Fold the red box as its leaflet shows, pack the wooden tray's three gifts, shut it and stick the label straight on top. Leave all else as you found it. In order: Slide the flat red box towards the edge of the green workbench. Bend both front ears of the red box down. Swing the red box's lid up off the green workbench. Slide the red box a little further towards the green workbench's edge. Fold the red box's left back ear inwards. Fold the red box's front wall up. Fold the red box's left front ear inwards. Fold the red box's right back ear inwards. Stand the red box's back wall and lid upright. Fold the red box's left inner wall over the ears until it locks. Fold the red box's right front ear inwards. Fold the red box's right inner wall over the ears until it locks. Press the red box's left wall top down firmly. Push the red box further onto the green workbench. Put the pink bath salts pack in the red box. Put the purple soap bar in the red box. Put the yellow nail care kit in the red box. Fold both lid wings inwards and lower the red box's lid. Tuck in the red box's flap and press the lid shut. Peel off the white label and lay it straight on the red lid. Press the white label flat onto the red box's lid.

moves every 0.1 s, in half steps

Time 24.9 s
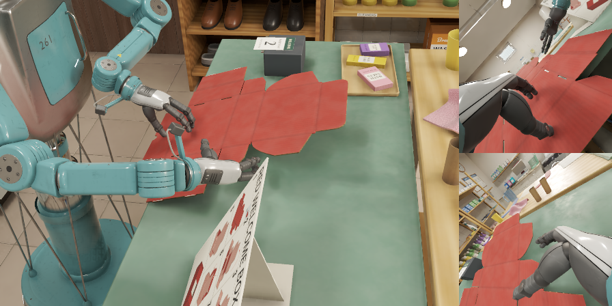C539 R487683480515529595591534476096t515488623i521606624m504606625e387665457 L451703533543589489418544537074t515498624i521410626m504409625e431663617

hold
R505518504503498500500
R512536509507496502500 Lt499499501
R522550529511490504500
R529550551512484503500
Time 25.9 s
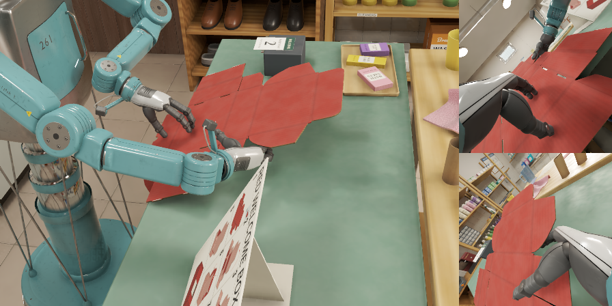C539 R494689501489522597593537502096t515488623i521606624m504606625e408655471 L451703533543589490418544537073t515498624i521410626m504409625e431663617

R500496500 L509504498507500522500
L513504498513498543500t500499500
R499498498 L516504498516498558500e524474489
L518504497517496570500e527470482
R500496500 L518506497517496570500e522472479
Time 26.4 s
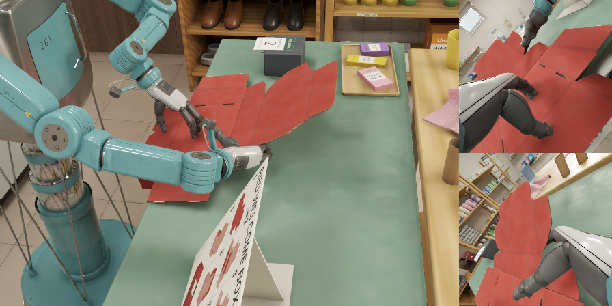C539 R493689501489522597593537502096t515488623i520606624m504606625e407656470 L453703532500600501407499538072t515497624i521410625m504410625e436658615

R500494500500500500500 L514510502520516543500m500499501e519474486
R498494501 L510514510523540510500t500501500
R496494501502500499500 L506514518522554489500i501498500
R496492501502498499500 L503516520520558480500
R496492501502498499500i501498501 L502516523519558478500
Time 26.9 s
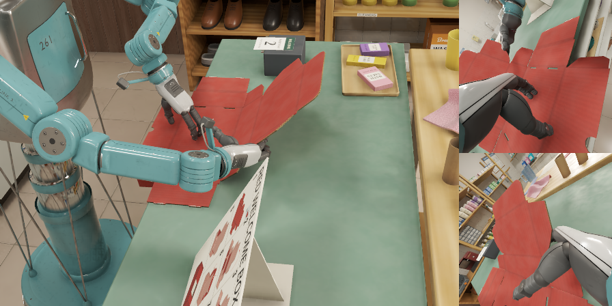C539 R492687501488521597593538503096t515488623i520607624m504606625e406657470 L456702535506598518428492569074t515497624i521408625m504409626e440651616

R497492502 L504516522520556477500
R494494502i502498501 L506516518522554476500e513474518
R494492502500498500500 L509516516521554472500e514474515
R496494501503498500500 L511518514517552470500i501504501e508480521
R497494502 L510518517511552469500i502505501e503486530
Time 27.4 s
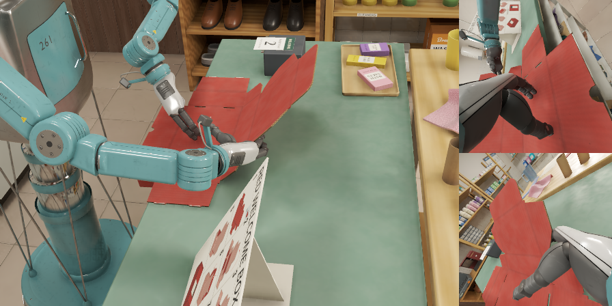C539 R491685501488519597592538504096t515488623i522606624m504606625e404659469 L459703538542589518467496594075t515497624i520406625m504409626e443646622

R498494501 L513518518507552467500i502506501e502488539
R498496501 L515518516505552466500i503506501e498488544
R498498501 L518518514499556468500i503507501e496486551
Ri500498501 L521520514497558472500i503508501
R500500500501500502500 L517522512493548480500
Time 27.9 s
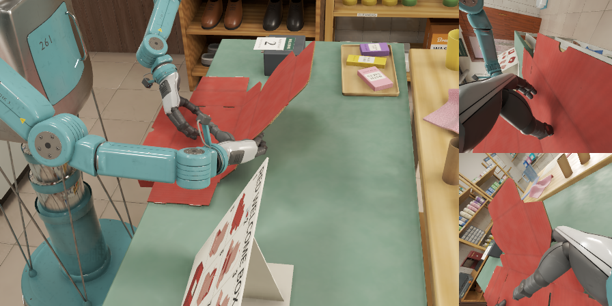C539 R490685502487519597592538504096t515488623i522605624m504606625e403659469 L464704539567573487515504599075t514497624i520407625m504409626e442642635

L513522510492532489500i503508501
R493492500497496492500i500499500 L506518508498516497500i503508501
R481482502490490480500 L502516506503502500500t504499501
R454478502483478468500 Lt505499501i503508501
R430480503479468456500 Lt506498501
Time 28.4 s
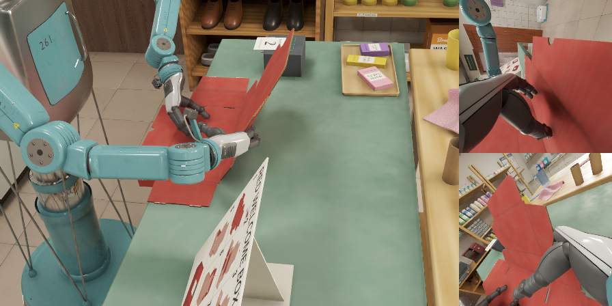C539 R483681502481530594597523512096t515488623i521606624m504606625e399662466 L465704539568570477525507597075t511498624i520408625m504409626e441643639

R420486500478462454500i500499501 Lt505498500i502505500
R422496499479458458500 Lt504493500i501505500m500502499
R430508497479454468500 Lt504487500i501509500m500504499
R438516497478448477500i500496501 Lt504484501i501511501m500505500
R446524498474444482500i500496501 Lt504491501i501509501m500502500
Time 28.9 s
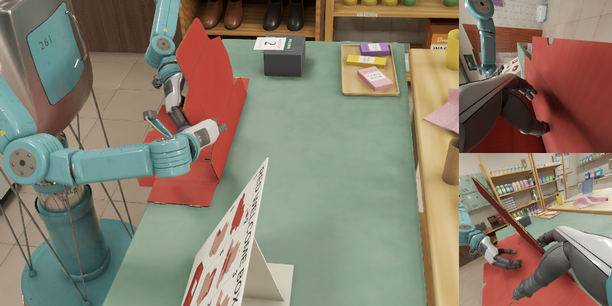C539 R463683501460556572587499549096t515488623i522606624m504608625e392664461 L465704539568570478525507597063t511489624i519409625m504413625e441643639

R454532499472446483500 Lt504498501i501506501m500499500
R467536500476456485500i499497501m500498500 Lt504503500i502504500
R480534497483470488500i499500500 Lt505504500i502503500m500498500
R497512500496490498500i500502500 Lt505505500
R510490503506512511500m499496501 Lt505506500i502502500
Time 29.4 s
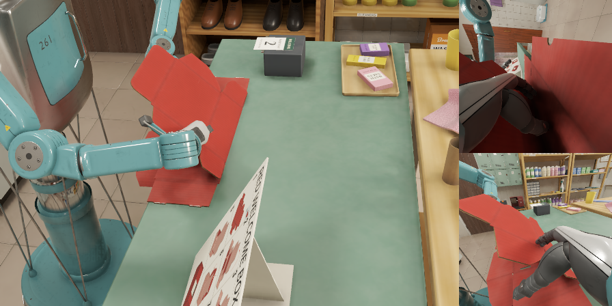C539 R457689499450569552571499570096t515488623i521606624m505609624e396661461 L465704539568570478525507597064t511489624i519409625m504411625e441643639

R522474503515532516500m498495501 Lm500499500
R534468502523544518500m498496501 Lt505506500
R543474500526548518500 Li502501501m500499500
R550482500523548518500
R557488502521546522500e495508506 Lt505505501
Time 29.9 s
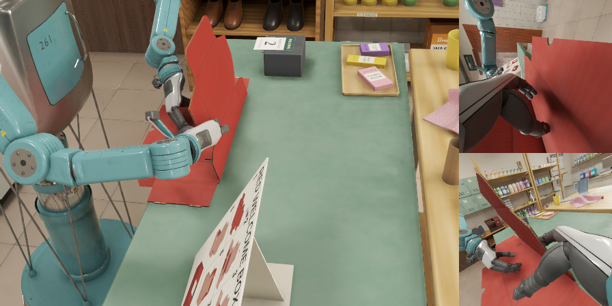C539 R468682501467549581593501537096t515488623i521606624m503605625e392665461 L465704539568570478525507597067t511492624i519409625m504410625e441643639

R562494503520542527500
R568502501519540536500m501501500
R573508500520536540500m501502500
R560518500515526534500 L502516506
R542524499508516521500 L502514503
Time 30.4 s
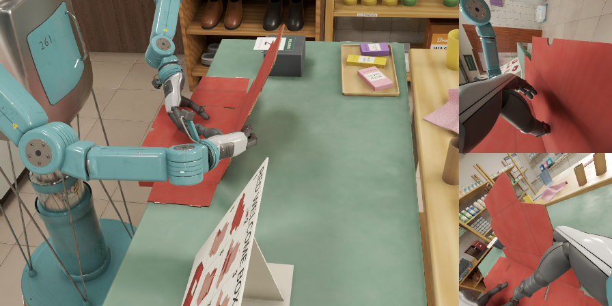C539 R484683502481527594596526511096t515488623i521606624m504606626e399662466 L465704539568570478525507597068t510492625i519409625m504410625e441643639

R518514487 L503498500503502500500
R500500470 L503476500
R491494444500500500500 L500462510502488506500
R486496425 L495460526504470515500t501502499m500499500
R482498413495500496500 L493474538506456521500e503484508
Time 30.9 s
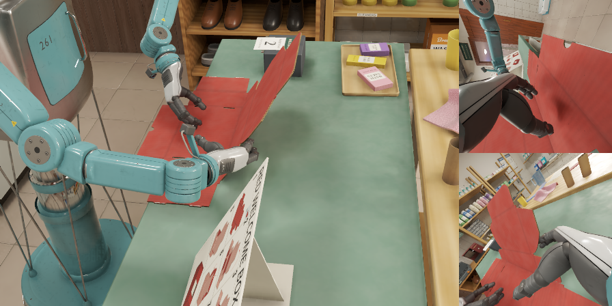C539 R484683489483526595596528510096t515488623i521606624m504606626e401658463 L465697543565575488511506599072t515496624i521410626m504410625e442638640

R477500417487498492500 L497488542504450522500i500499500e502494503
R474500429472494486500 L497494542504448525500e500502500
R473502448461492482500 L497496542504450525500
R479500468468494484500 L497498532503462518500
R486502485481496492500 L498500521503476510500
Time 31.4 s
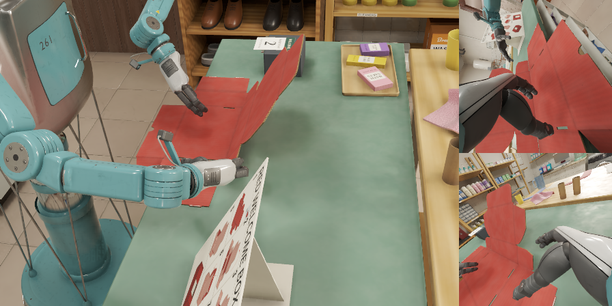C539 R478684474483550585598518508096t515488623i521606624m504606626e395656454 L463697554549586514470501595073t515497624i521409626m504409625e442638641

R495502494492498496500
R499502498
L500502500
hold
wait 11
L501500502500498500500
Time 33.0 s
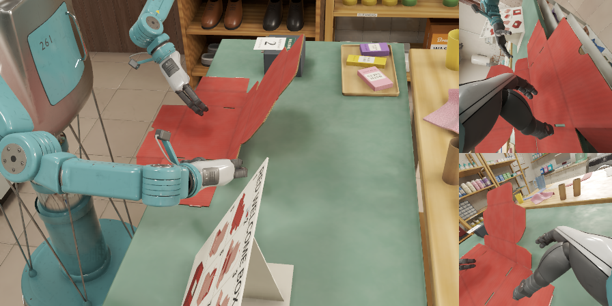C539 R477684474483552584598517509096t515488623i521606624m504606626e394657453 L463697555547587516468500595073t515497624i521409626m504409625e442638641

R498504501494502499500 L508498507498494504500
R496510505488502497500 L516498518496486508500
R488518511470506497500 L535496539489470516500
R484524515454508495500 L551496557482454523500
R479526516445508494500 L558494567479444526500e484486542
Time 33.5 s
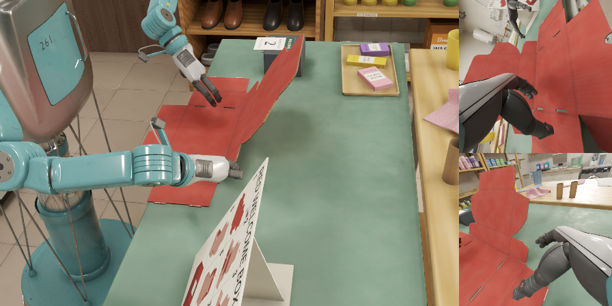C539 R475689475489573568599515500096t515488623i521606624m504606626e387660451 L471696564531594518444503583073t515497624i521409626m504409625e440637647

R478524514444508495500 L556496568481444524500
R480522513445508497500 L555496566484444522500
R480518513446506498500 L552498566485444524500
R478514511444506499500 L551498564484444522500
R478512511443506501500 L551498564486442521500
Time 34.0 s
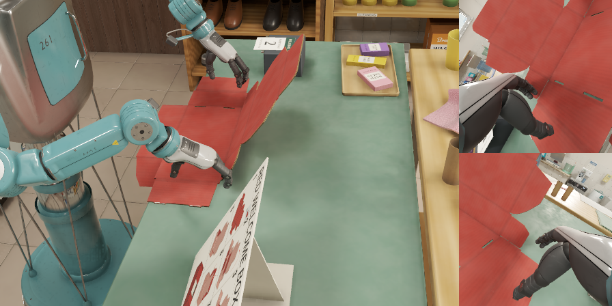C539 R469695477494597524599510486096t515488623i521606624m504606626e380661447 L484696582502599511410497544073t515497624i521409626m504409625e436634655

R478504511447506503500 L555494559484444519500
R480502510457506503500 L554494552485450516500e501488504
R489518506 L533518530492470509500
R497538500496500501500 L509542508498492501500
R500544497 L496548495
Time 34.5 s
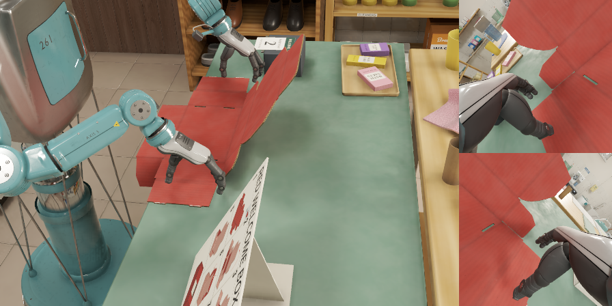C539 R466701477493600500598507481096t515488623i521606624m504606626e381663450 L492700590490599502402490518073t515497624i521409626m504409625e436635656

R502536499 L495538496
R503520500502500499500 L496522498
L500508500
hold
hold
Rm500502500
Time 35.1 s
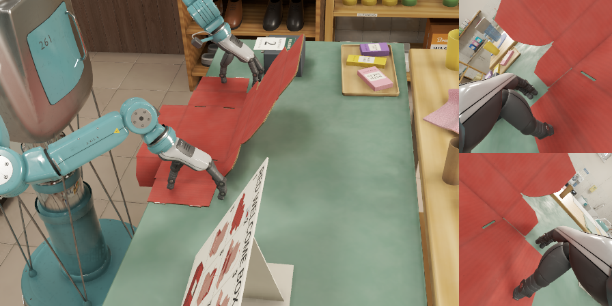C539 R467704477495600501598505481096t515488623i521606624m504605625e380664451 L492704589492600501402492518073t515497624i521410626m504410625e435637655

R496506501 L496506501m500499501
R487504502 L487506502
R476502505 L475504504
R465502507m501499500 L463504508
R458502507 L460504510m500502500
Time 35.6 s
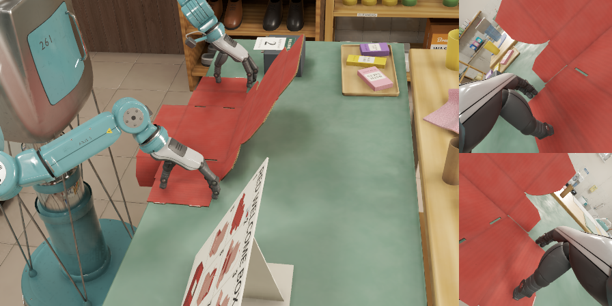C539 R461704478494600501598506481096t515488623i521606624m504609625e376664449 L487703590492600501402492518075t515497624i521409626m504407625e434637657

R460502507m501497500 L460504507501502504500m500503500
R466502505 L466504505i500501500
R480502503m500497501 L480504503
Lm500502501
Li500501500
R500502500m499498501 Lm500502500
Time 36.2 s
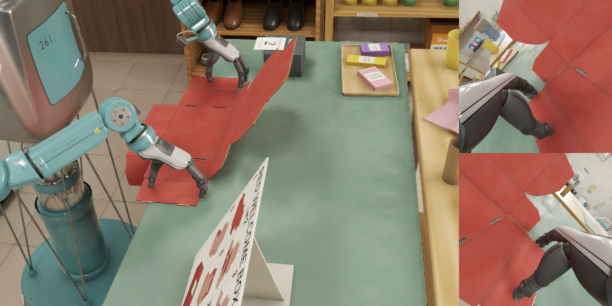C539 R455704479494600501598506481096t515488623i521606624m505607625e371665447 L481703591491600502402491519073t515497624i521409625m504409625e431637660

Rm499498501 Lm500502500
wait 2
R505480494501504502500t500509501i500494501 L498498501
R510458490t500510501i500488501m500499500 L498492501
R510458510495486504500t500509501i500487501 L504478499500500500500
R505476536490462507500t500507500i500495500 L509468498m500499500
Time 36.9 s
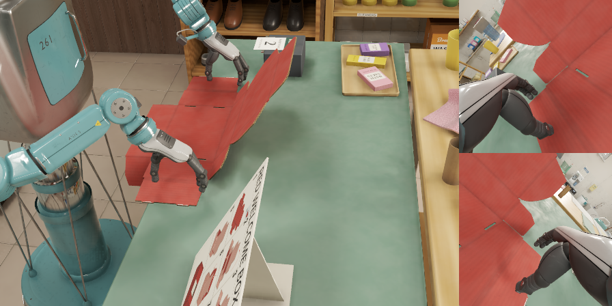C539 R457698479493600500598507484087t515498624i521594625m504606626e374663447 L482701591491600502402490519072t515497624i521410625m504411625e431636661

R505484554490444510500t500503501 L508480497496508505500e505482504
R507484560490438510500t500512501i500494500m500495500 L506496495491516512500
R513488563493436508500t500502500i500498500m500498500 L506500498485522516500
R515494564496436505500i500499500m500494500 L507496500482524516500
R518498564497436502500m500490500 L511494504482528516500
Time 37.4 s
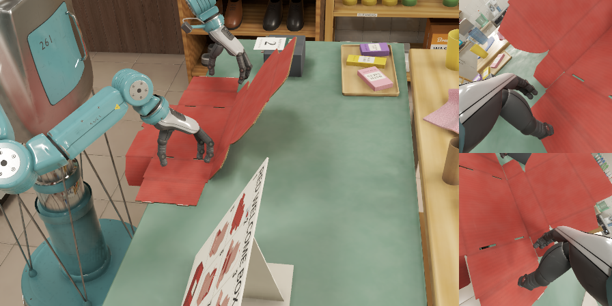C539 R459694494489599487592515537077t515505625i521590626m504602625e386659450 L483699590480598495407483534073t515497624i521410625m504410625e432633662

R517500562499436498500m500489500 L516494508484530512500
R517502562500436497500t500513500i500491500m500499500 L526494511486532505500
R515504564502436496500t500499500i500501500m500497500 L531496511490532500500
R518504567506436495500t500497500i500502500 L539498505488524497500
R516502571513438498500 L544502499482514499500
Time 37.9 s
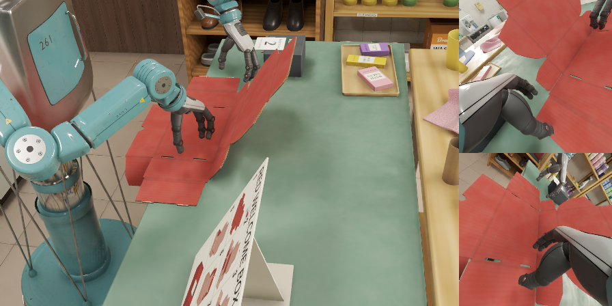C539 R464695511501599484556512582070t515505625i521589626m504592625e396657456 L490697592474596489421485559073t515497624i521410625m504410625e433632661

R509494576520438497500 L539504485475508504500
R505488574523442498500i500501500 L528506471472508509500
R503504550516460498500 L518508464473518508500
R501526524507480500500 L508512464478526504500
R498544504 L500514470485526504500
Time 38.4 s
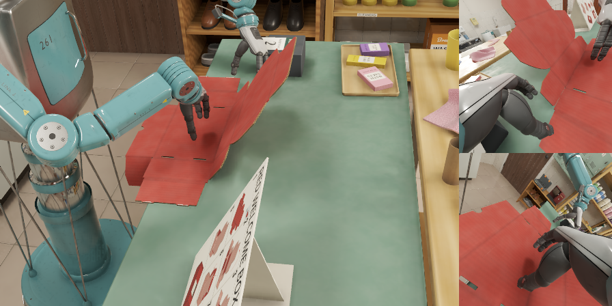C539 R466696527505600500518499598073t515503624i521591626m504591625e403658465 L496699585466590472430495572073t515497624i521410625m504410625e437640651

R498552497500502500500 L496514478489522506500
R499548496 L496510488494514505500
R499540498 L498506494498506504500
R499524498 L499504498500502503500
R499524496
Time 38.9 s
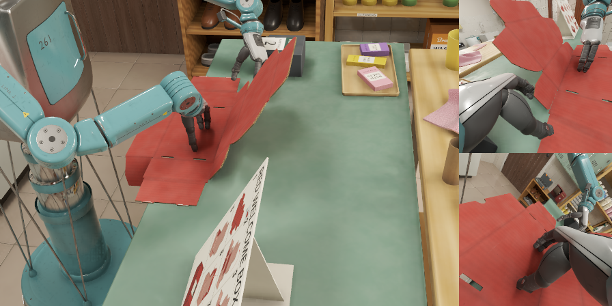C539 R466704527506600500519499598075t515501624i521590626m504591625e401660467 L495701581459587472439497579073t515497624i521410625m504410625e439642643

hold
Rt499503501
hold
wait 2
Rt499507500i500497500m500498500 L504502499
Rt500513500i500493500m500496499
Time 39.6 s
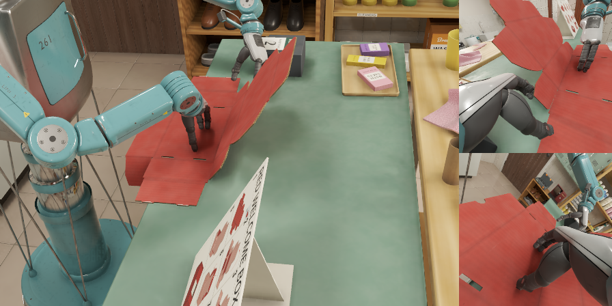C539 R466704527506600500519499598074t516501625i521590625m504591625e401660467 L495701582459587472439497579073t515497624i521410625m504410625e439643643

Rt500518500i499489500m500494499
Rt500516500i499491500m500496500
Rt500513500i500493500m500500501
Rt500509501i500496501m500502501
Rt499506500i500498500m500503500 L495498504
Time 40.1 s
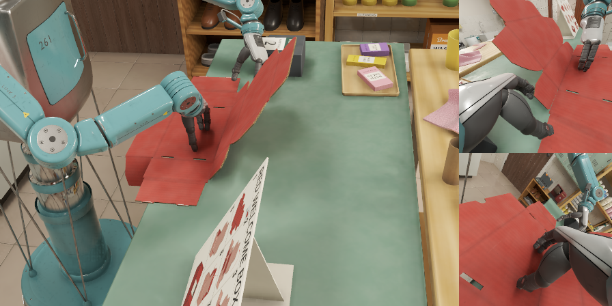C539 R466704527506600500519499598070t516502624i521589625m504586625e401660467 L495701581459587472439497579073t515497624i521410625m504410625e439643643

Rt499505500i500499500 L482490509498502501500
R498524497t499504500 L460480513498502497500e474486562
Ri500500501m500502500 L433468511500502490500
Rt499504500i500501500 L419466496507502480500
L426472468518502461500
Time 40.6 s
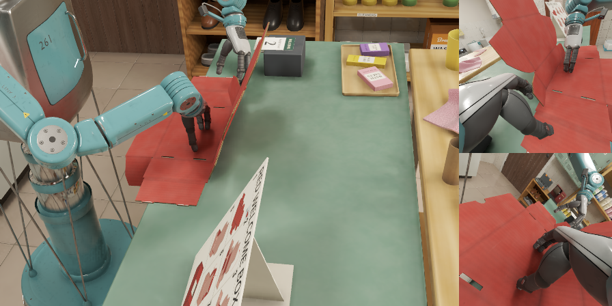C539 R466704527506600500519499598073t516501624i521588625m504590625e401660466 L483695583466590474440500580073t515497624i521409625m504410625e431638659

Rt499503501 L445476441522508453500e496462525
L463480428520522457500e520476487
L483496425517534480500i501499500e541494451
L499522426511540512500
L512538426508536527500m500499500
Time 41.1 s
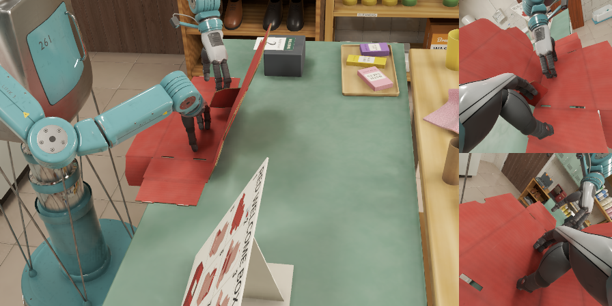C539 R466704527506600500519499598073t516501624i521588625m504590625e401660467 L475694567486599494458500591072t515497624i521410626m504410625e438634653

L524542429511522514500
L519524458507506500500
L492488509494494499500m500498500
L480466560486488501500
L498466594492486499500
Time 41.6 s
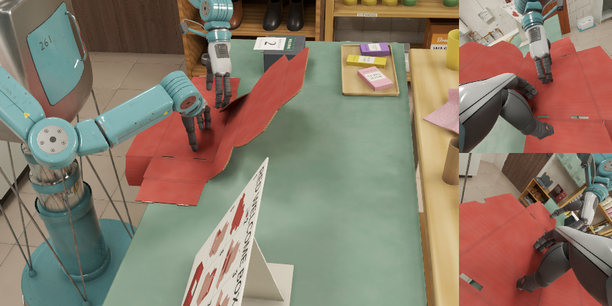C539 R466704527506600499519499598073t516501624i521589625m504590625e401660467 L475695563479598494464498593073t515497624i521409626m504409625e440636648

L520478596500490497500
L530496570508494494500m500501500e484480535
L527506539508496494500e495486514
L518506517505498496500
hold
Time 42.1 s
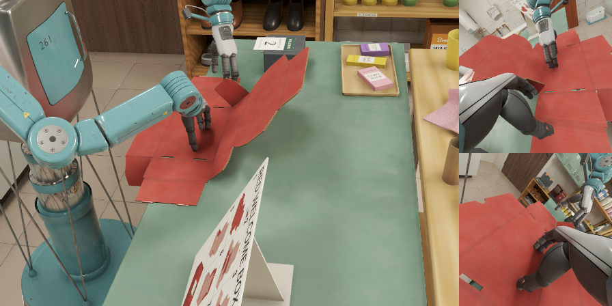C539 R466704527506600499519499598073t516501624i521588625m504590625e401660467 L480693579484599496458497591073t515497624i521409626m504409625e435632658

hold
hold
hold
L488506514504500492500t500493501i500505500m500505500
L469510529508502484500i500510500m500510500
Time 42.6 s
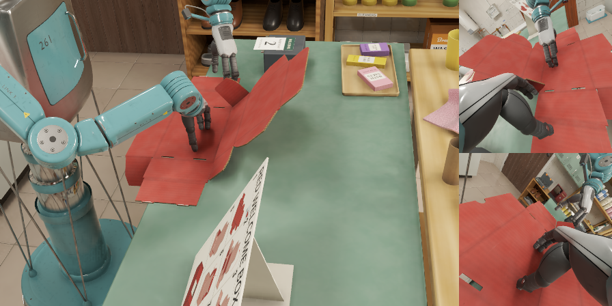C539 R466704527506600500519499598073t516501624i521588625m504590625e401660467 L479693580486599497458497591070t516496624i521410626m504411625e434632659

L442512523508518471500i500505500m500505500
L423512508505536464500t500497500i500504500m500505500
L406510491503548460500i500503500
L393508478498552461500t500498500
L380508468490548470500t500501500i499500500
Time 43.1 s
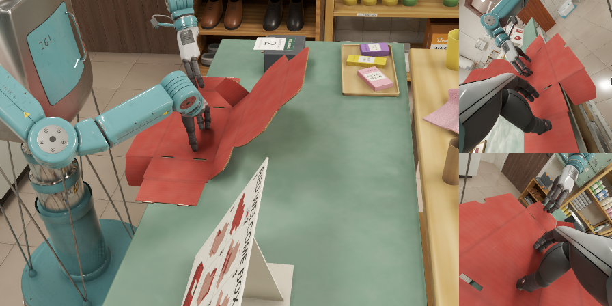C539 R466704527506600500519499598073t516501624i521588625m504590625e401660467 L459696582519598500488503599055t516489625i521419626m504419626e424631671

L369512463487542480500t500494499i500504499m500503499
L365522464491542482500t499499500i500501500m500501500
L371532465497546480500t500496500i500503500m500501500
L388544462503546470500t500501500i500498500m500499500e492554479
L414556460507540460500e491574464
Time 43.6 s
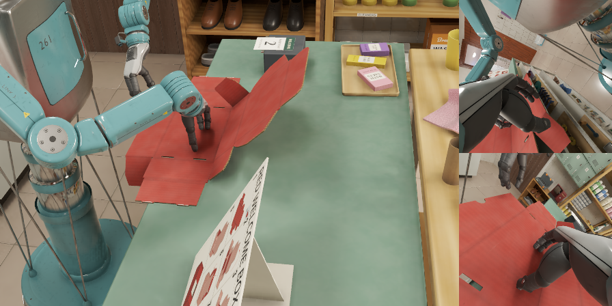C539 R466704527506600499519499598073t516501624i521588625m504590625e401660467 L426702571536592483530505595050t515486625i521421625m504420625e418641671

L457566450505512454500t500501500e471602452
L495570444501484454500e447620440
L521558449492462466500e435608444
L535540461484452479500e433580455
L536506481488468491500e465538477
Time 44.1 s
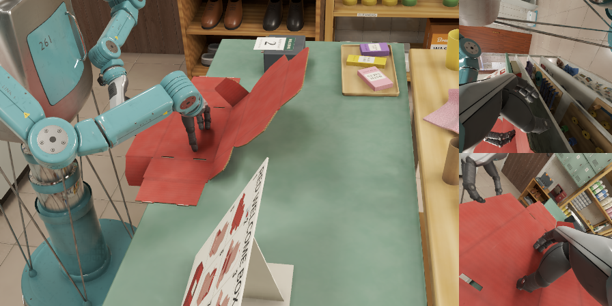C539 R466704527506600499519499598073t516501624i521588625m504590625e401660467 L424717559566575491516499599053t515487625i521419625m504420625e405667658

L526472498496490498500e503498498
L517470502
L508486501501502502500
hold
L506500501500500500500
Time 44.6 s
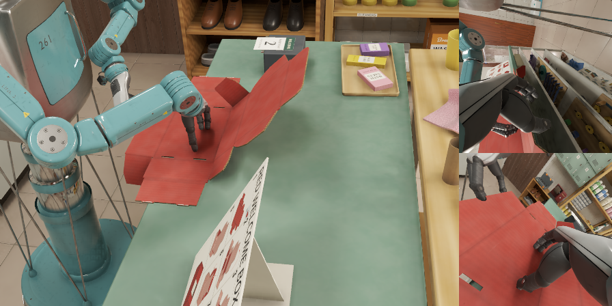C539 R466704527506600499519499598073t516501624i521588625m504590625e401660467 L427712559566575492512500599053t515487625i521419625m505419625e406666658

hold
Lm499500500
L504494499
L502478499
L503458500500498503500
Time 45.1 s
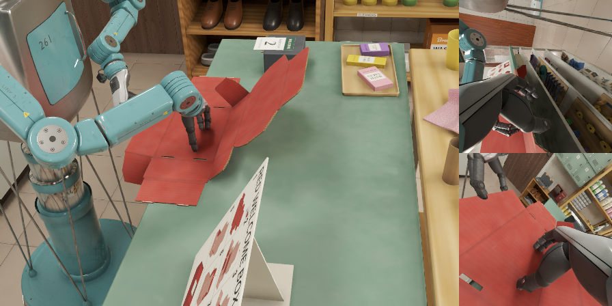C539 R466704527506600499519499598073t516501624i521588625m504590625e401660467 L427709559566574492512499599053t515487625i521419625m505419625e407666658

L509436498500498507500m498501501
L524426495501498514500
L546430491502500526500m498501500
L563442487503500533500
L576458485503500538500
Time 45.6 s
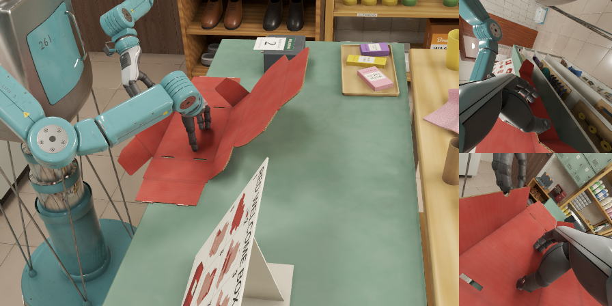C539 R466704527506600499519499598073t516501624i521588625m504590625e401660467 L435694558550586494513499599052t515487625i521419625m504420626e420658656

L585474483502498536500
L591490484501498532500
L588510484501498527500m498499500
L581534484501498524500
L569550488502498523500m499498500
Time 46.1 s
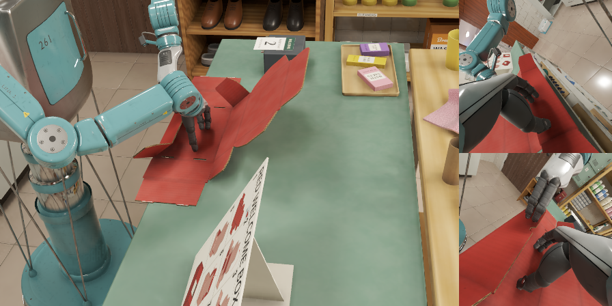C539 R466704527506600499519499598073t516501624i520589625m504590625e401660467 L454696554526597496513500599052t515487625i521419625m503421625e432649650

L550552493502498519500
L530544497502498513500m500496501
L521534502m499495502
L516526505503496500500m499493503
L505506506502496493500t499498500m498492504
